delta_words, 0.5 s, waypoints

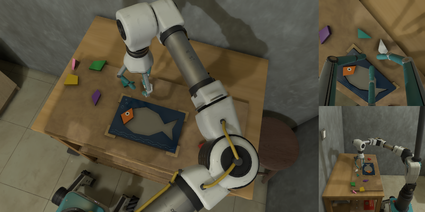R -47 662 361, -1 100 -1, 100 1 -2, 32, tips 0 -24 198, 19 11 198, -19 11 199. Base. Camera 734, 2 92 40, 100 -3 0

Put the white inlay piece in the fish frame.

R right 20 down 17 away 34 cw 12 open 8t500498501i505502501m495502501 B500500500
